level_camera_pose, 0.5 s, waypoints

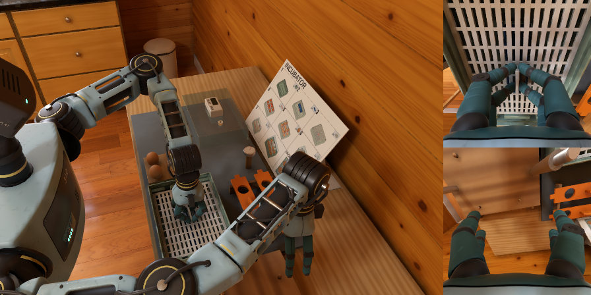R 153 699 446, 0 100 0, -12 0 99, 112, tips 19 -66 131, 19 66 131, -19 66 131, -19 -66 131. L -89 847 638, -1 100 1, 96 1 29, 0, tips 19 8 130, 19 -8 130, -19 -8 130, -19 8 130. Base. Camera 925, 0 68 74, 100 0 0
R538675362500600500488500599112t500500500i500500500m500500500r500500500 L478712410499600501596501529000t500500500i500500500m500500500r500500500 B500500500

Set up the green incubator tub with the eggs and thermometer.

L478715410499600500596500529000t500486493i500523487m500522487r500477487
